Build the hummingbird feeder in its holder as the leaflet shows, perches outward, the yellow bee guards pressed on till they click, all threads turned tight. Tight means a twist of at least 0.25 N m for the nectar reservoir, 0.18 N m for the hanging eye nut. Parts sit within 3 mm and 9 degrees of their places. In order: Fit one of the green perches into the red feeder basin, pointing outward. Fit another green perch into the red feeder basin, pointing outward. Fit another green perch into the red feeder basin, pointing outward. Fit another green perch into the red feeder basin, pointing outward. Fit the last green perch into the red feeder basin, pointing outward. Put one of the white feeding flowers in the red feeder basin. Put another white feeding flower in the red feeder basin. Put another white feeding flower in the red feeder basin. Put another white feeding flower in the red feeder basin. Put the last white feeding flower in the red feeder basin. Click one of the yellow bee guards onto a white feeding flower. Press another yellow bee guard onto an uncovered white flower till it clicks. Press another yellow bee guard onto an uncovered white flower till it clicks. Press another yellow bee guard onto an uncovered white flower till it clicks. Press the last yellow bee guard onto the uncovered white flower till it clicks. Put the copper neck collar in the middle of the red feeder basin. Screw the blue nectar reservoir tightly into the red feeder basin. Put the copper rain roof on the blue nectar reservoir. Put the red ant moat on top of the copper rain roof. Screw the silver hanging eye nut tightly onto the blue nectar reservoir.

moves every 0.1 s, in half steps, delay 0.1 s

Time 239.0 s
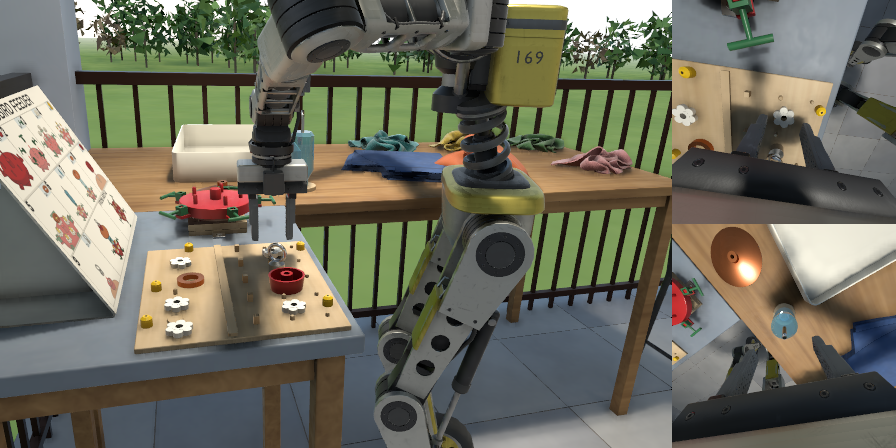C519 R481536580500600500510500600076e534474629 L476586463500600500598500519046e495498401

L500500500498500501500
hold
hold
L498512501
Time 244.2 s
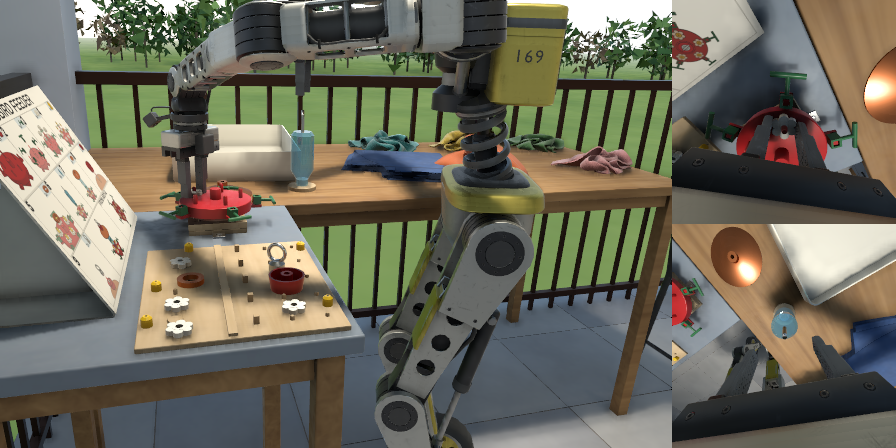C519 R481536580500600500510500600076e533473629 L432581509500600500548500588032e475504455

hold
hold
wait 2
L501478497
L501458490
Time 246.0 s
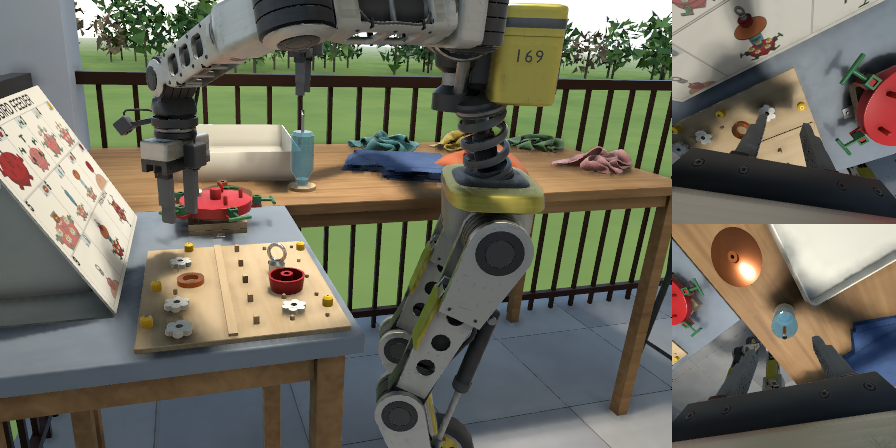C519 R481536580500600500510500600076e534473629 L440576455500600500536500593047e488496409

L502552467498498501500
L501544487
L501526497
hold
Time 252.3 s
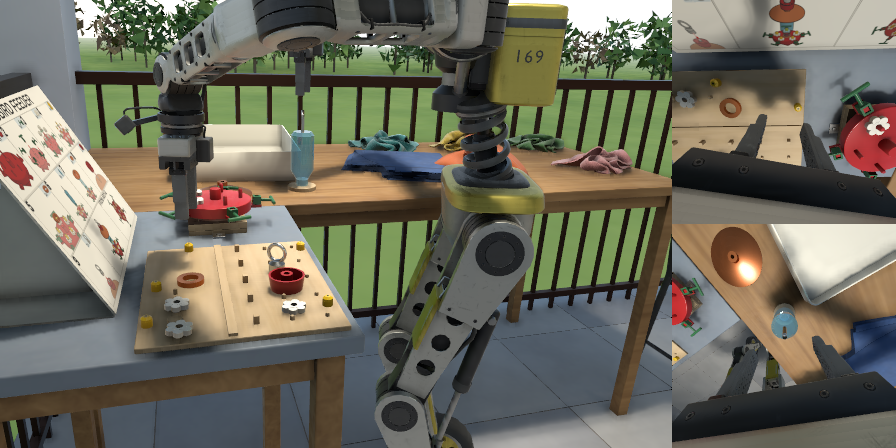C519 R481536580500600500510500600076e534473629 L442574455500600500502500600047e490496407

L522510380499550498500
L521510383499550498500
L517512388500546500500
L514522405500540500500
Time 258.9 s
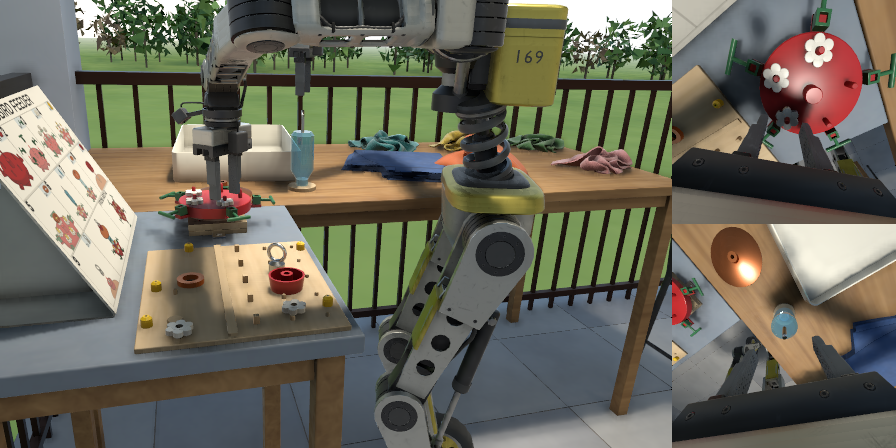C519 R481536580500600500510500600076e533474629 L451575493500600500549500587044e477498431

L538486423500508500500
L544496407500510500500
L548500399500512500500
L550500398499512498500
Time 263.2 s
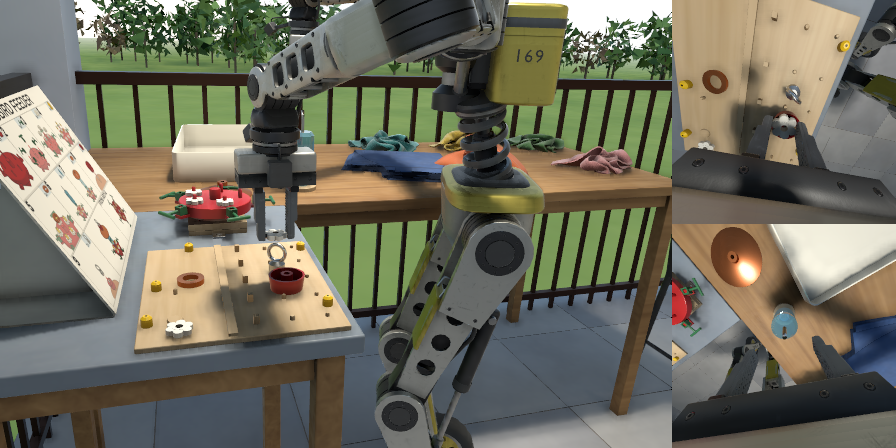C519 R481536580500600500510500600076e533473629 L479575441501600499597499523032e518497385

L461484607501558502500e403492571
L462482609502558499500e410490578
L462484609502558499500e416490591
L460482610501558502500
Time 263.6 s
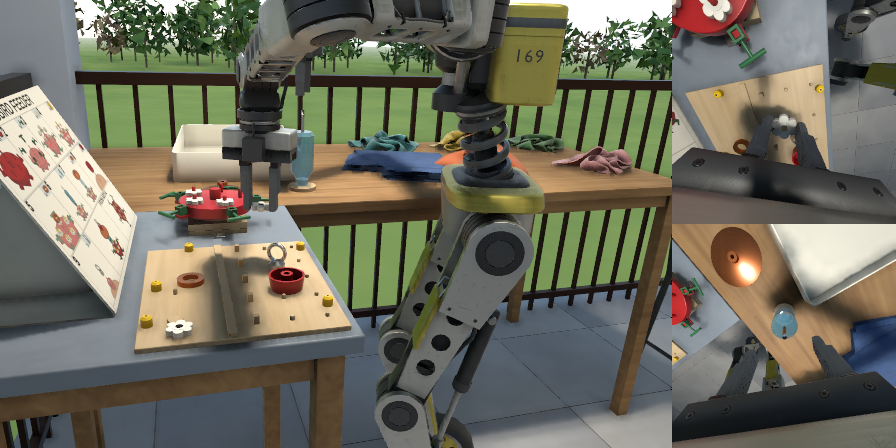C519 R481536580500600500510500600076e534473629 L471572464500600499598499479032e495494401

L462482609501558502500
L461482607500558500500
L463484603500556500500
L466488597503552501500
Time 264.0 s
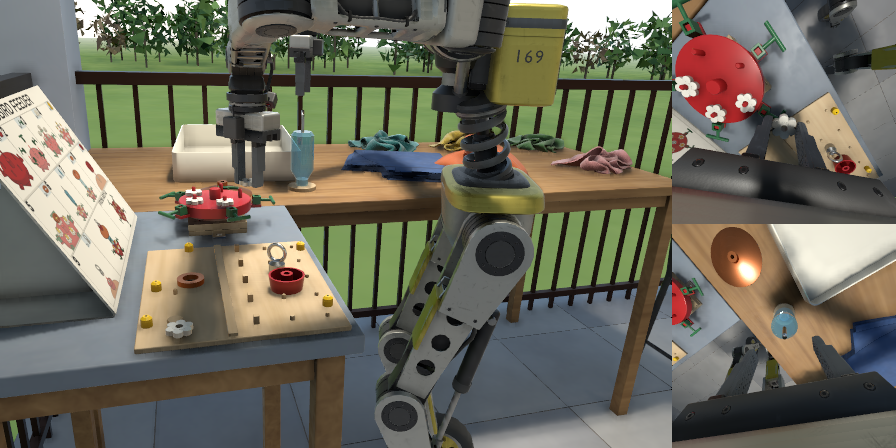C519 R481536580500600500510500600076e534473629 L462568488500600499580499439032e481493422

L471504584503544501500
L477522563500534500500
L485534536501520502500
L494538513501508502500
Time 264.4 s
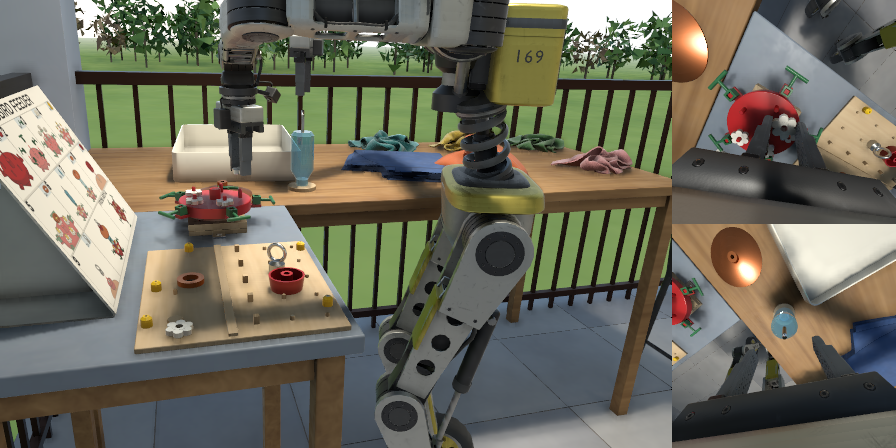C519 R481536580500600500510500600076e534473629 L456569506501600499555499417032e475495440

L499526503
L500510500
hold
hold
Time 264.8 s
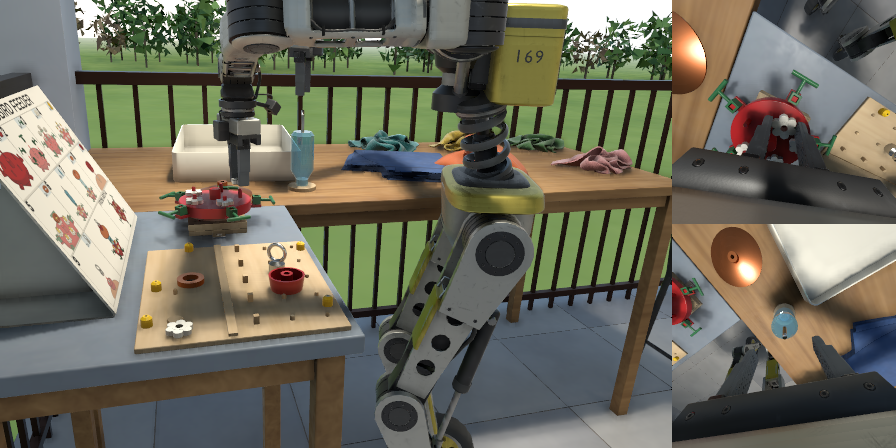C519 R481536580500600500510500600076e534473629 L455574508500600500552500415032e475498442

L499504498
L499510498
L499518498
L500524500
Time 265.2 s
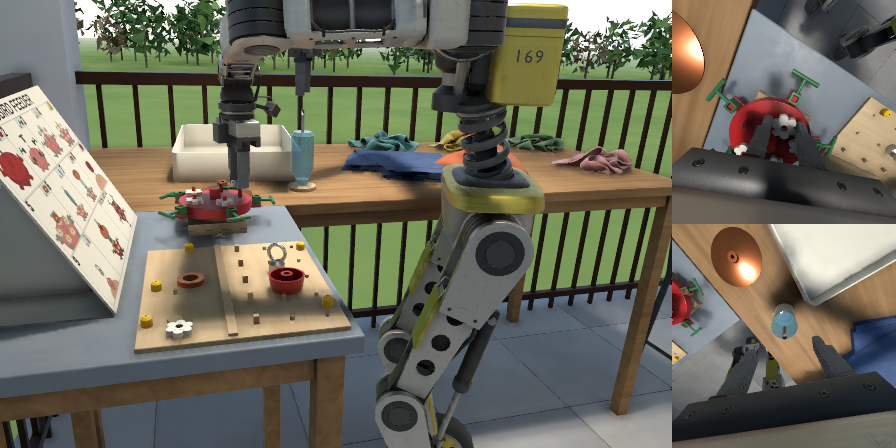C519 R481536580500600500510500600076e534473629 L455575508500600500552500415032e475499442

L500528500
L500526500
L500516500
hold
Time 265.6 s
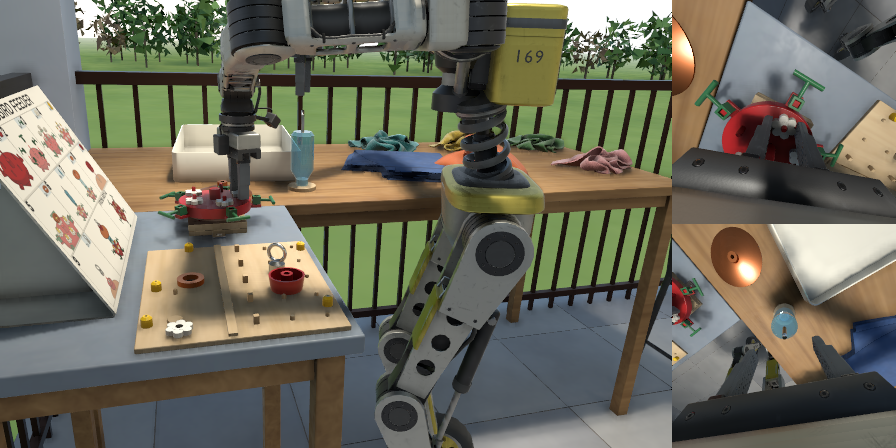C519 R481536580500600500510500600076e534473629 L455581508500600500552500415032e475502443

hold
L500502500500502500512
hold
L500502500500500500500
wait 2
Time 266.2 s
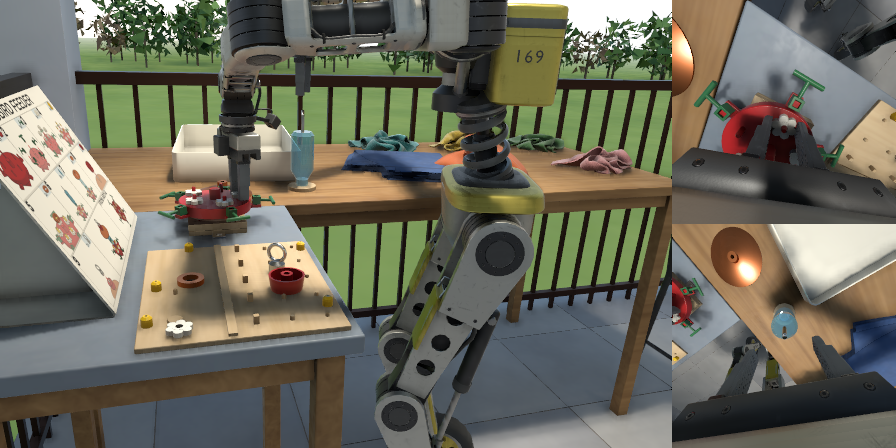C519 R482536580500600500510500600076e534473629 L455581508500600500552500414032e475502443

hold
hold
hold
hold
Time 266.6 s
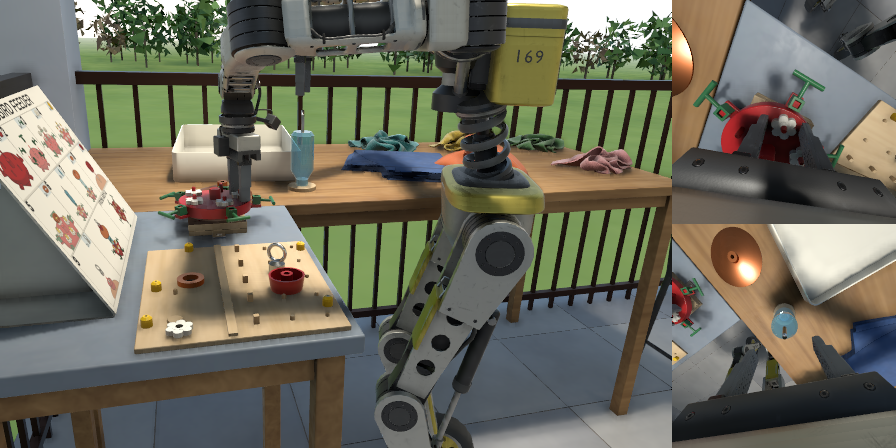C519 R481536580500600500510500600076e534473629 L455581508500600500552500415044e475502443

hold
L499476496
L498452487500496500500e501466480
L500450460500490500500
L500464428500484500503
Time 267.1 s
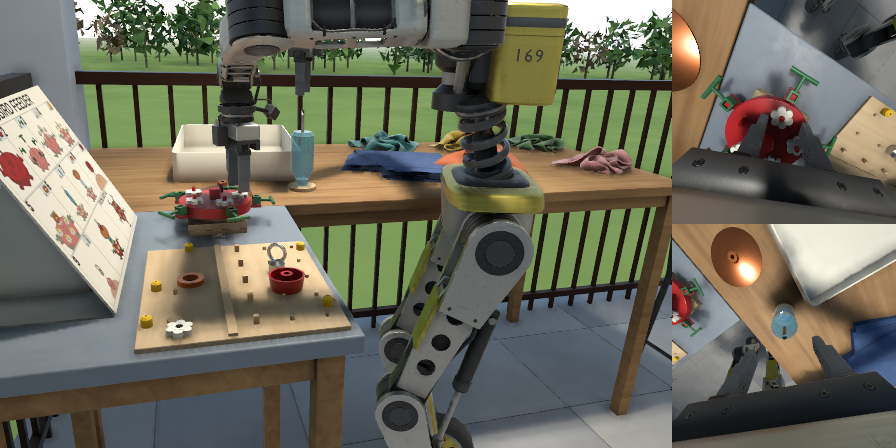C519 R481536580500600500510500600076e534473629 L455574506500600500554500416044e475499441

L498484403500478500500
L498500388500474500500
L500508380499472498500
L501508377499472498500
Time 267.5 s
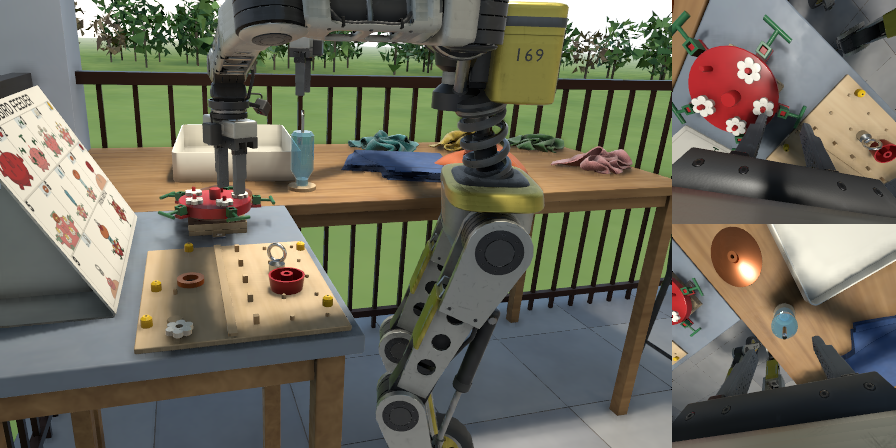C519 R481536580500600500510500600076e533472629 L455572484500600500567500426047e480495423

L500508376500472500500
Re500502500 L500508376500472500500e562494419
L500510376499472498500
L499508379499472498500
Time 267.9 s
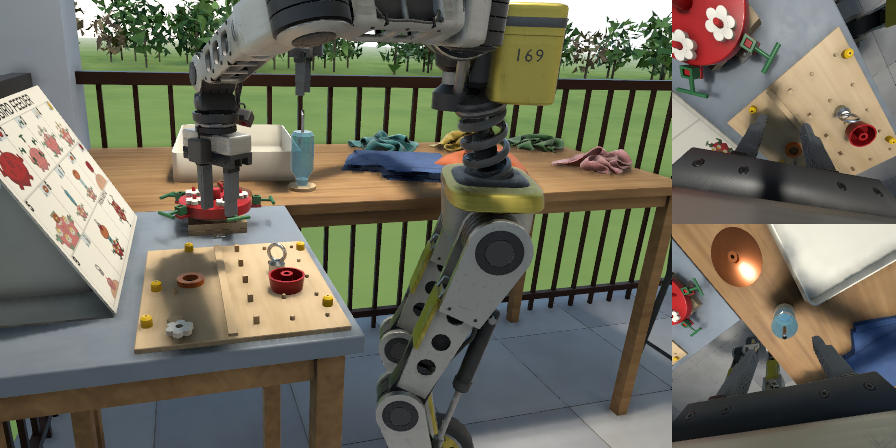C519 R481536580500600500510500600076e534473629 L455574457500600500581500442047e492495403

L501508377498472501500
L500508376498472501500
L500510376500472500500
L498510377500472500500
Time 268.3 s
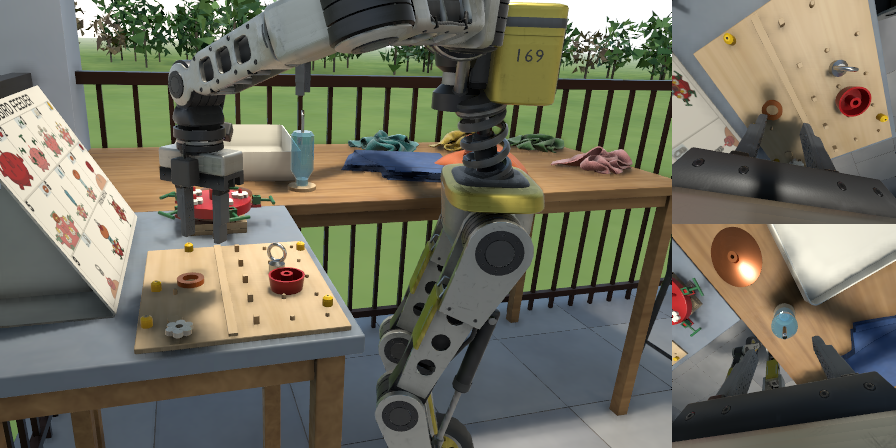C519 R482536580500600500510500600076e534473629 L455575430500600500592500460047e507496390

L500508380499472498500
L499508386499474498500
L500520402498478501500
L500534423498482501500
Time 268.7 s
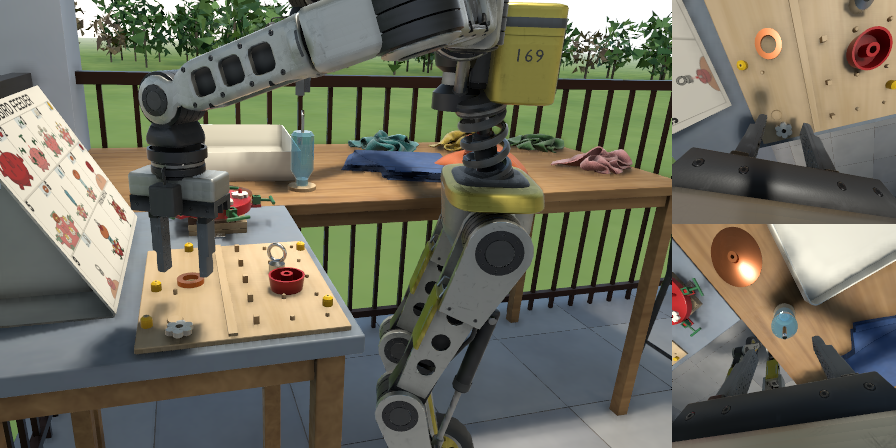C519 R481536580500600500510500600076e534473629 L455578405501600500598500480047e518497385

L499542455498490501500e489504502
L498544482500496500500
L498526497
L502510499
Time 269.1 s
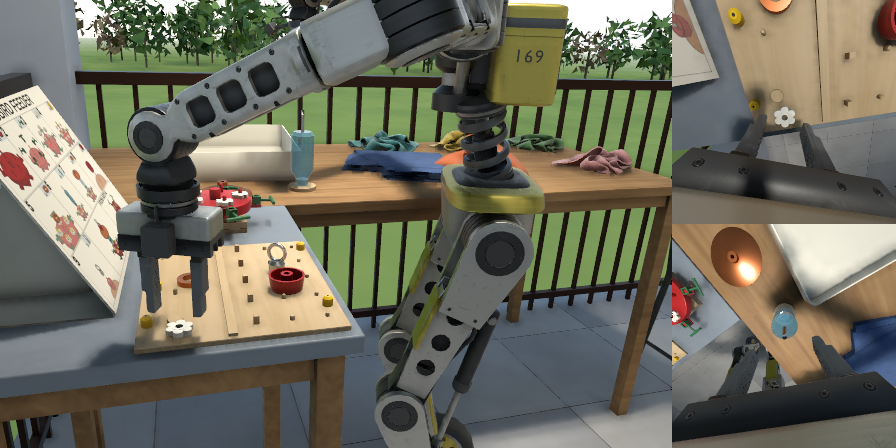C519 R481536580500600500510500600076e534473629 L455586397500600500599500486047e518498385

hold
L500500500
L498502501
L500512500
L501524502
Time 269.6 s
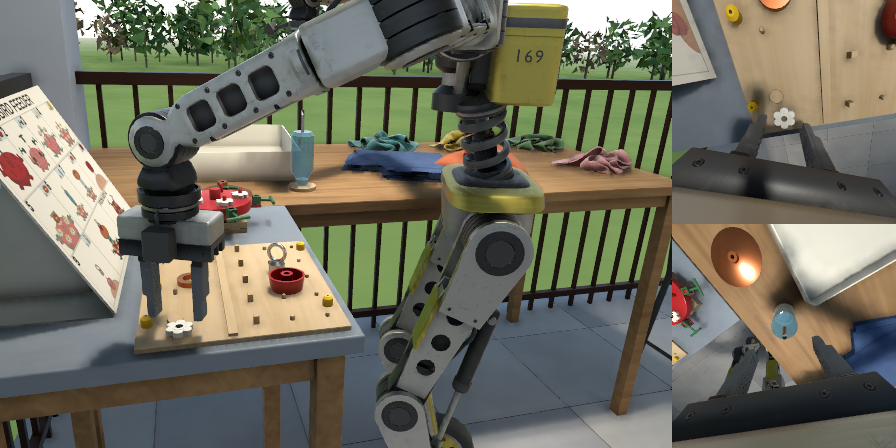C519 R481536580500600500510500600076e534473629 L455587396500600500599500486047e517498385

L501528502
L501524502
L500514500
L500504500
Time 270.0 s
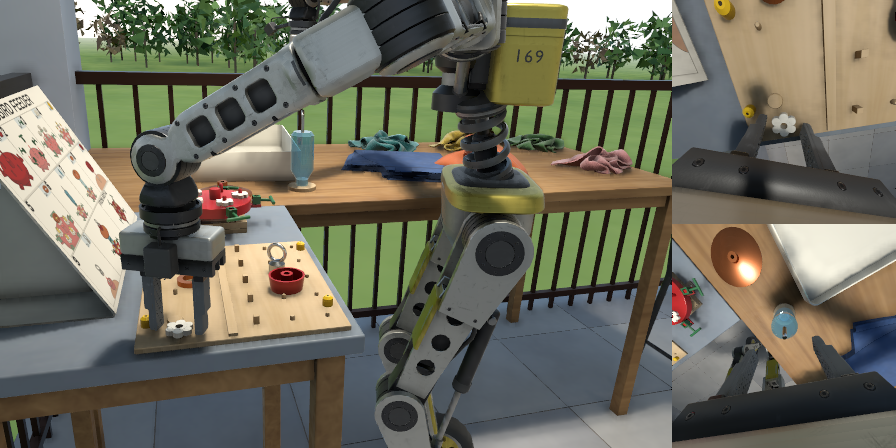C519 R481536580500600500510500600076e534473629 L455592397500600500599500486047e516500386

hold
L500500500500500500460
L500500500500500500460
L500500500500500500468
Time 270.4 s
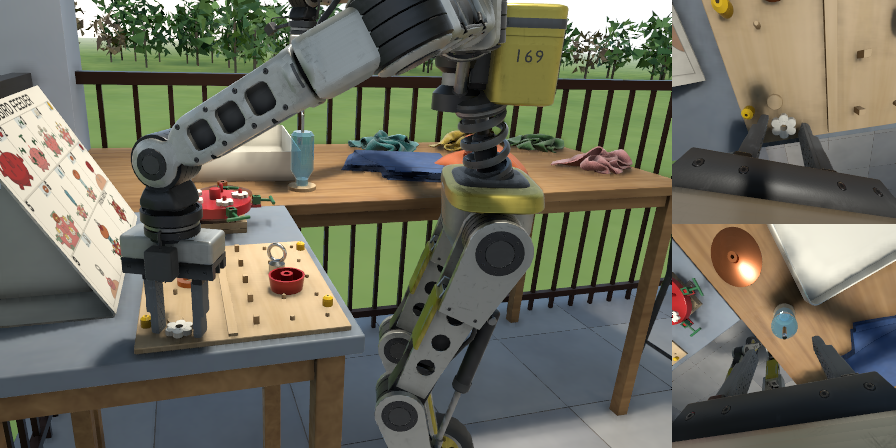C519 R481536580500600500510500600076e534473629 L455593397500600500599500486032e515500386

hold
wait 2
L499476503
L500452512
L499446534500498500500
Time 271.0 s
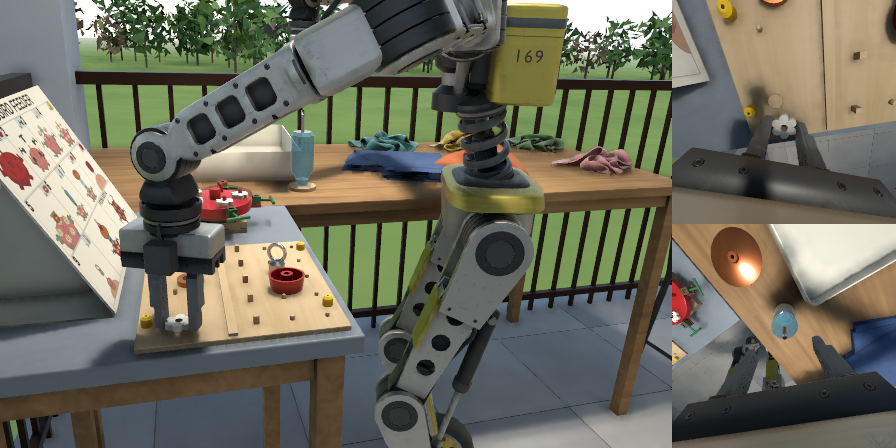C519 R481536580500600500510500600076e534473629 L455589397500600500599500486032e516500386

L496456563
L491470588499496498500
L488480606
L489482618500496500500e448488527
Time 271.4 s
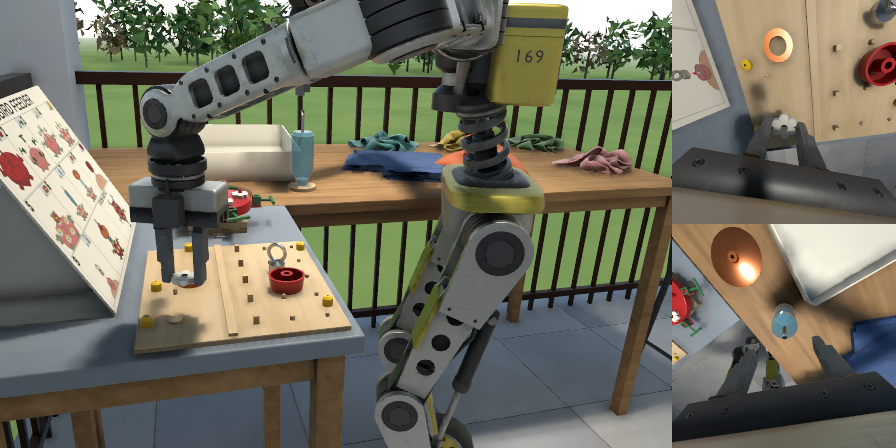C519 R481536580500600500510500600076e534473629 L453581412500600500599500489032e515497386

L489482622
L488482620500496500500
L490484619502496499500
L490482619502496499500
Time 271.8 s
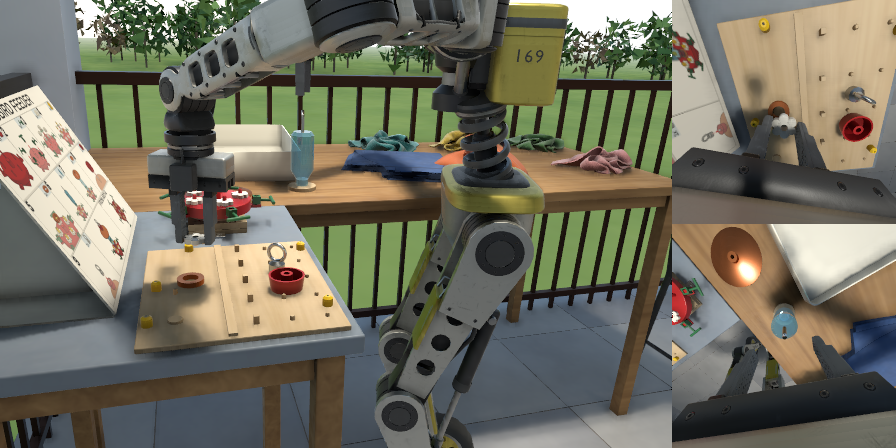C519 R481536580500600500510500600076e534473629 L451577438500600499600500491032e503496393

L491482621500496500500
L489482622500496500500e437494572
L488482620503496501500e440490580
L488482620501494502500
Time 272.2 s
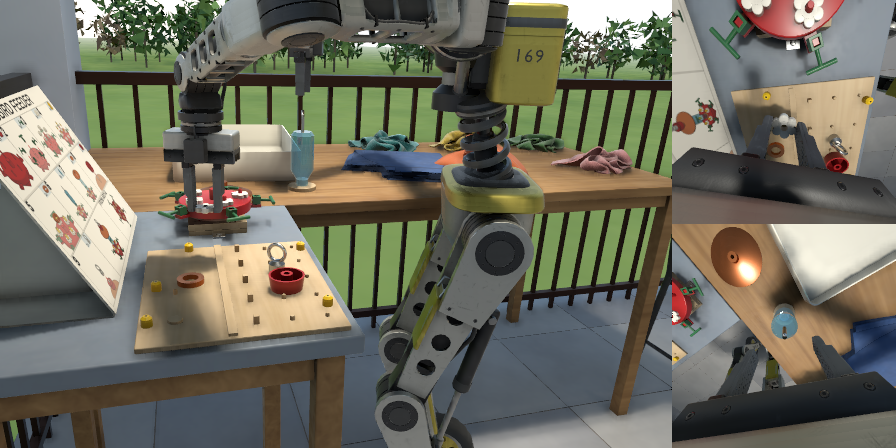C519 R481536580500600500510500600076e533473629 L448573465501600499600499494032e490495407

L488482620
L488482620500496500500
L490482619502496499500
L490482616502496499500
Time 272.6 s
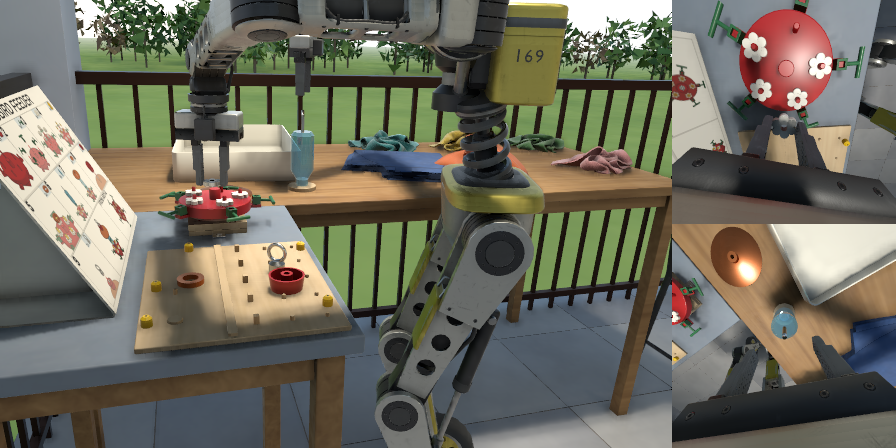C519 R481536580500600500510500600076e533473629 L446569491500600499600500498032e479494427

L489486610501496502500
L491500595
L495516575501498502500
L496532545
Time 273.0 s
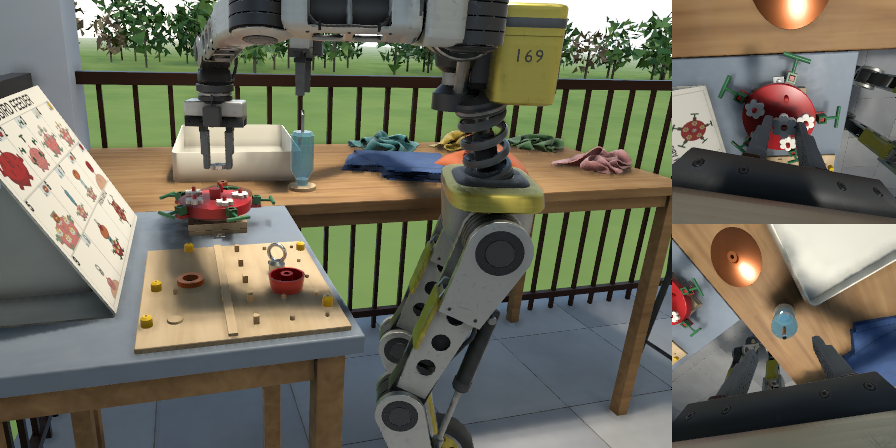C519 R481536580500600500510500600076e533473629 L444568513501600500600499500032e474495448

L498540518
L498528504
hold
L499500498
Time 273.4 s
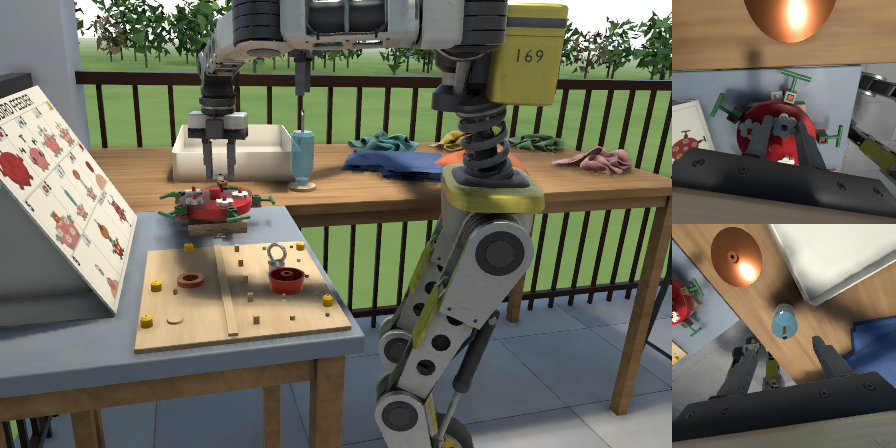C519 R481536580500600500510500600076e533473629 L443574517500600500600500501032e474500455

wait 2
L500500500
hold
L502504499
L502512499
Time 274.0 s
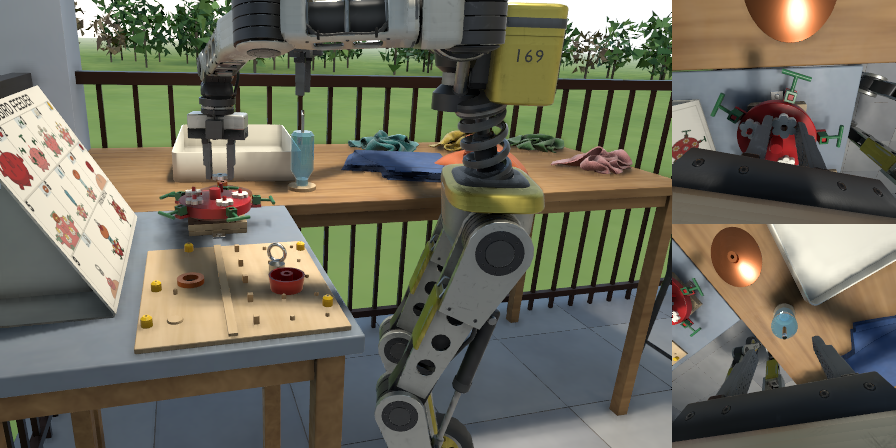C519 R481536580500600500510500600076e534473629 L443574517500600500600500501032e474500454

L499522498
L500526500
L500528500
L500522500
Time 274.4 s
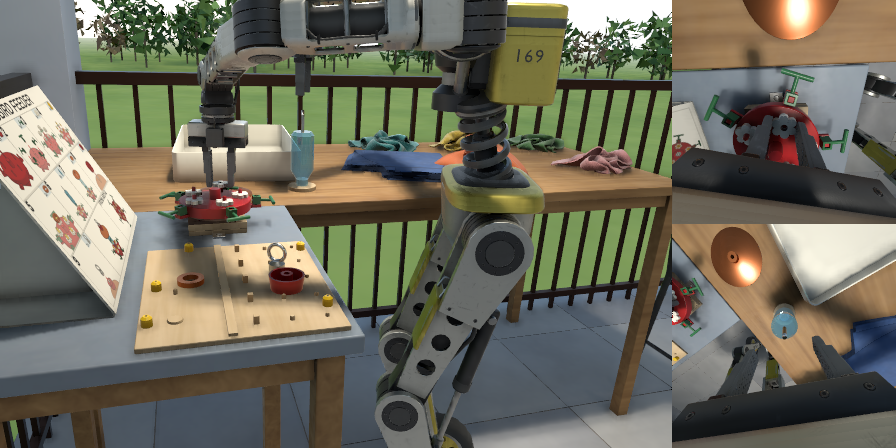C519 R481536580500600500510500600076e534473629 L444579517500600500600500501032e474502455

hold
hold
hold
L500502500500498500512
hold
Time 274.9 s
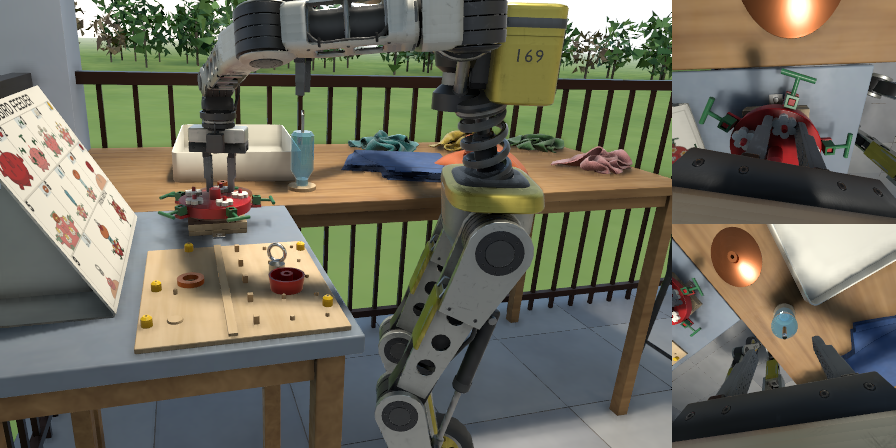C519 R481536580500600500510500600076e534473629 L444581517500600500600500501032e474504455

hold
hold
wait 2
L499476496
L500454488
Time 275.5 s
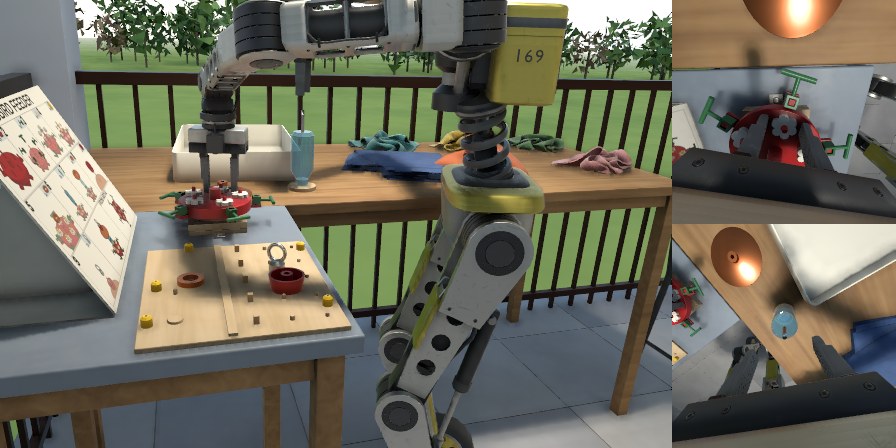C519 R481536580500600500510500600076e534473629 L444581517500600500600500502044e474504455

L497450463
L496460436499500498483e502466437
L494480411e506472422
L492500397
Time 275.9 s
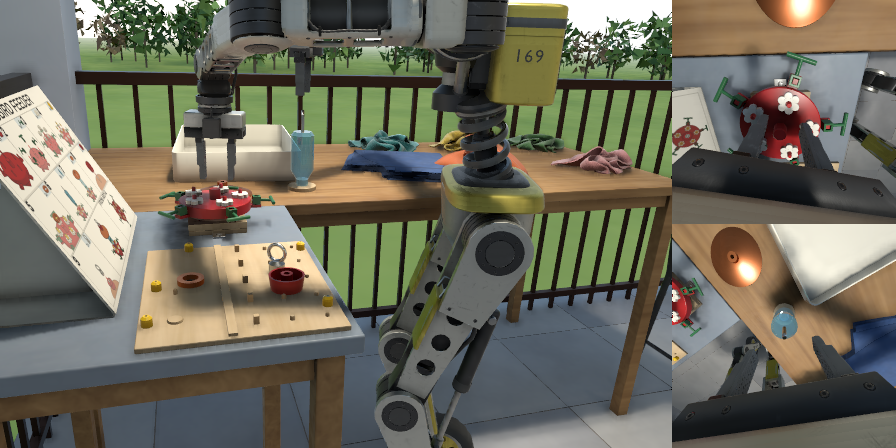C519 R481536580500600500510500600076e534473629 L443572509500600500600500502034e474497447

L491510388
L491512384
L492512386
L493518395
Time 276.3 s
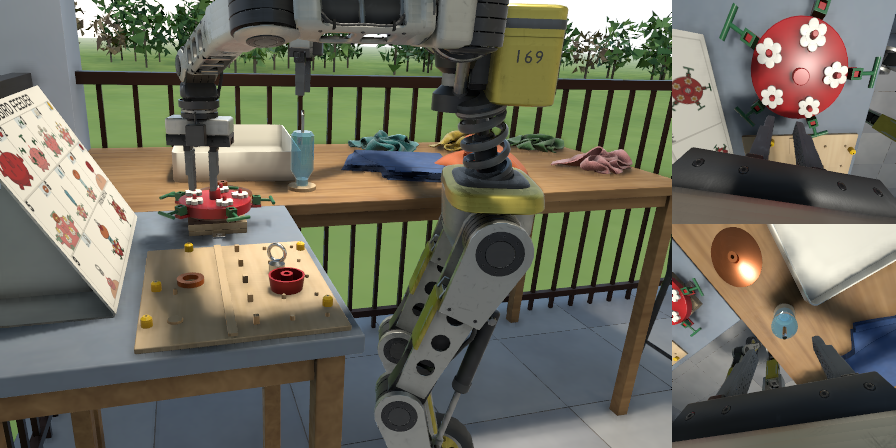C519 R481536580500600500510500600076e534473629 L441573485500600500600500502027e478496427

L494538415
L495556438
L497558466
L500546488
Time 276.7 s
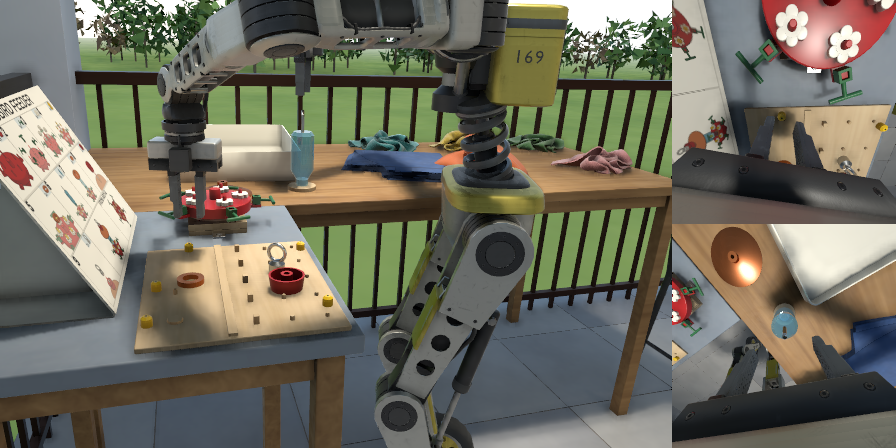C519 R481536580500600500510500600076e534473629 L440580467501600500600499501027e484499416

L501526497
hold
hold
hold
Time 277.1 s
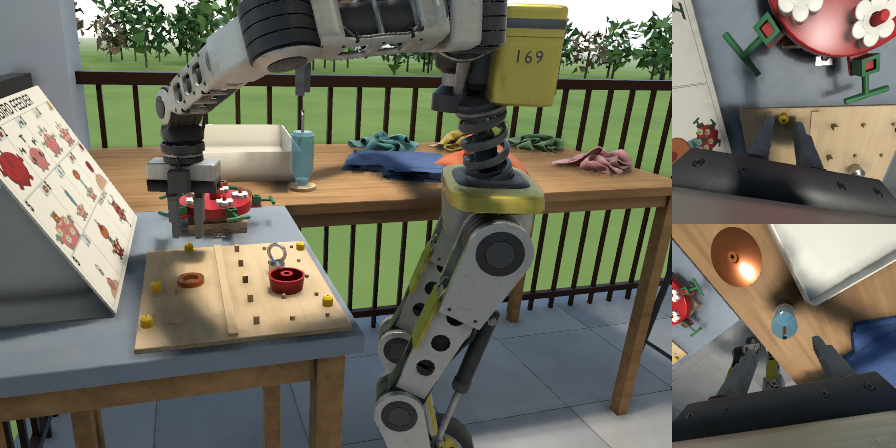C519 R481536580500600500510500600076e534473629 L440587465501600500600499501027e484502416

L500510500
L500522500
L500526500
L499522503
L499512503
